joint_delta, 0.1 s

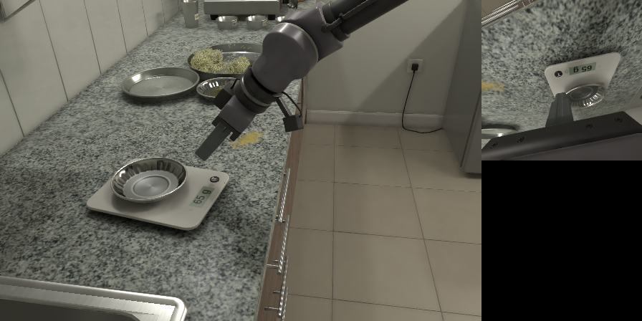R joints 8 75 49 -6 20 -5, 812 -106 76, 62 -9 -78, 13 99 0, 0. Torso joints 278. Camera 604 545 478, 18 -83 -53, -98 -19 -5

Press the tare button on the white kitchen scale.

R498495546505453520501
